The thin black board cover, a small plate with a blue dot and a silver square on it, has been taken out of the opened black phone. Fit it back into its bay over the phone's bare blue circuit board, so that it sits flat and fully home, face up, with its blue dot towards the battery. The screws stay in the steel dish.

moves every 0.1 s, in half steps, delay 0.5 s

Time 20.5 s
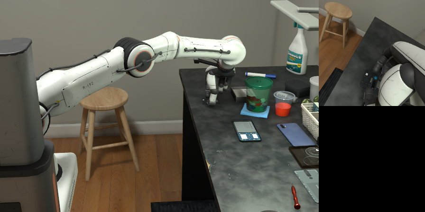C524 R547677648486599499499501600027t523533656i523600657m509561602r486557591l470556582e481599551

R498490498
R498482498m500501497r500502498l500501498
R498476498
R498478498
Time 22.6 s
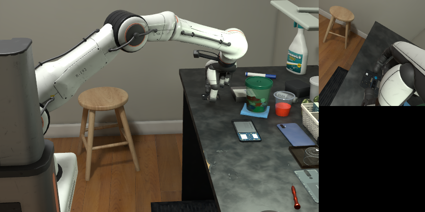C524 R545665630487599500498499600028t523532655i523600656m509563591r485560582l469559574e477575540

R531496406498496502500
R543502414
R556506423
R571510440
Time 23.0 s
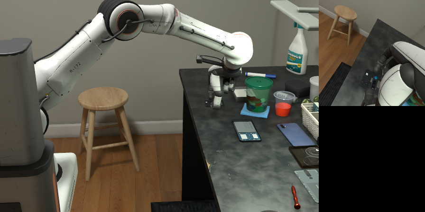C524 R547663609487599501498499600028t523532655i523600656m509563591r485560582l469559574e475565530

R580512460498498500500
R573512480
R556510495
R540506502
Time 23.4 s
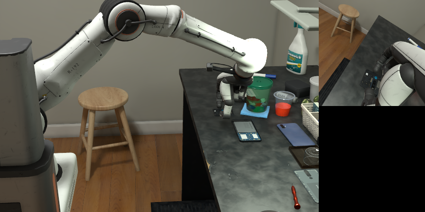C524 R553663590487599500496499600028t523532655i523600656m509563591r485560582l469559574e478564522

R526504503
R512500501
R504498500
hold
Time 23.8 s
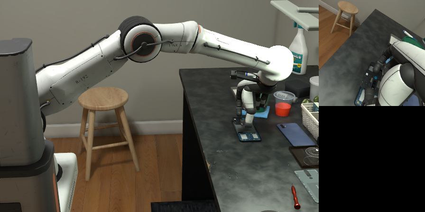C524 R569665580486599500495500600028t523532655i523600656m509563591r485560582l469559574e489578519

hold
R498498500
hold
hold
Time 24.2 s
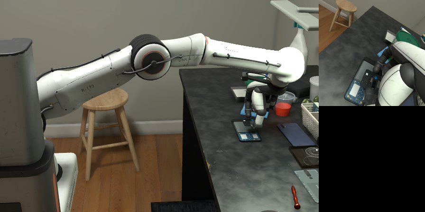C524 R576666580486599499495500600028t523532655i523600656m509563591r485560582l469559574e493588520

R496498502
hold
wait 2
R495506490
R489514479500498500500
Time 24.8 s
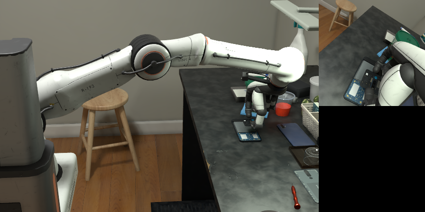C524 R576666580486599499495500600028t523532655i523600656m509563591r485560582l469559574e493588520

R484522471
R480528471
R483528477
R491526485
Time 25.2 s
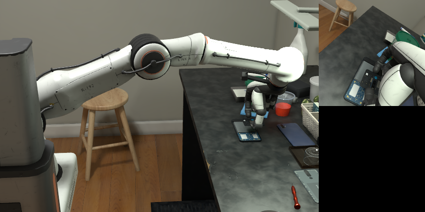C524 R576666581486599499495500600028t523532655i523600656m509563591r485560582l469559574e493588520

R496516492
R496510498
R498502500
hold
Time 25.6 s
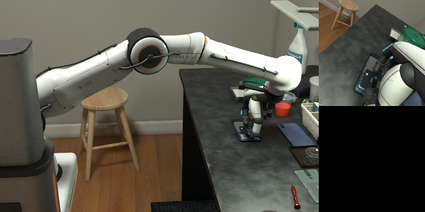C524 R573672575486599499494500600028t523532655i523600656m509563591r485560582l469559574e492583518

hold
Rt500503499
Rt500501500i500499500
Rt500499500i500501500
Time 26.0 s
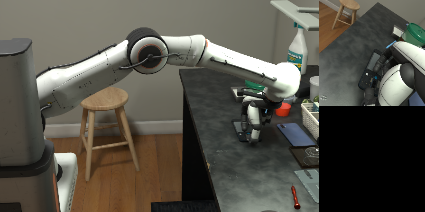C524 R572675573486599499494500600028t523532655i523600656m509563591r485560582l469559574e492583517

Rt500498500i500502502
hold
Ri500501501
hold
Ri499501500
R498500500498500500500i499501501
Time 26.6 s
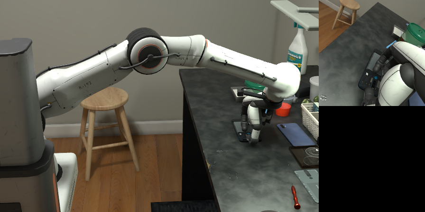C524 R572675573486599499494500600029t523532654i523601656m509563591r485560582l469559574e492583517

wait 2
R498496500r501500500l499500500
R498488500i499502501
R498474498
R496458494t500500501i500500499m500499505r500499503l501498503
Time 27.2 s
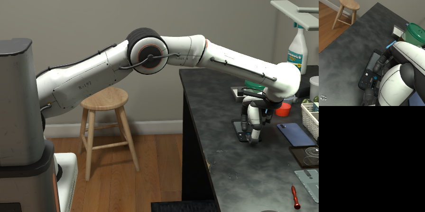C524 R572675573486599499494500600031t523530655i523601657m509563591r485560582l469559574e492583517

R493444482m500500508r499499503l501499504
R490434469m500499510r499498508l502497507
R488438453t500501500m500500508l501499506
R485450445m500500506r500499506l501499505
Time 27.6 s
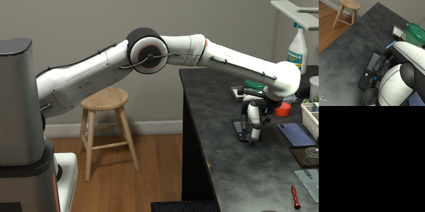C524 R572674573486599498494501600031t523530655i523602658m509563591r486560582l468559574e492583517

R485466449500500502500
R488478461r500500503l501500502
R493490478
R496498492
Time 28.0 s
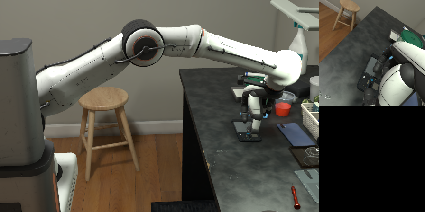C524 R571664570487599498494501600031t523530656i523602657m509562599r486558586l469557578e489576515

hold
hold
hold
hold
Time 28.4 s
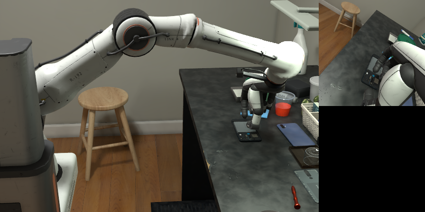C524 R569656559487599499494500600030t523531655i523602657m509562605r486557592l470556584e485569510

hold
hold
hold
hold
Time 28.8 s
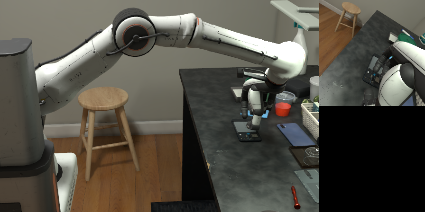C524 R568655558486599499494500600030t523531655i523602657m509562605r486557593l470556584e485569509

hold
hold
hold
hold
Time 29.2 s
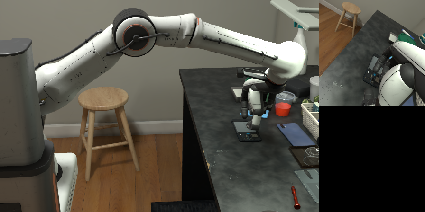C524 R568655558486599499494501600030t523531655i523602657m509562605r486557593l470556584e485569509

hold
hold
